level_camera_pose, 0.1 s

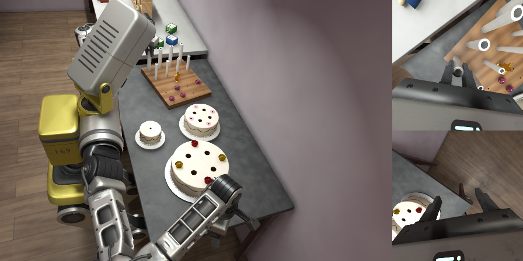R 182 793 330, 13 99 -5, -36 0 -93, 80. L -125 917 1339, 9 98 19, 90 0 -45, 20. Base. Camera 1062, 11 74 66, 99 -14 0
R546698333513599495464500407080 L469729585509598519590500455020 B500500500

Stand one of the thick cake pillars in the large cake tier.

L469722585509598519589500455012
